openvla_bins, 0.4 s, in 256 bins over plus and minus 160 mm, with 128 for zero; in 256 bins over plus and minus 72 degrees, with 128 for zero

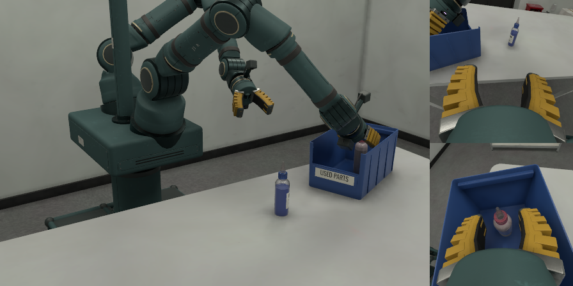R 390 -12 1395, 50 31 81, 79 20 -57, 50. L 111 -92 1464, 29 68 -68, -95 11 -29, 63. Camera 584, -1 -94 -35

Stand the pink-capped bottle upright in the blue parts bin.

114 78 90 128 128 128 141 128 128 128 128 128 128 181
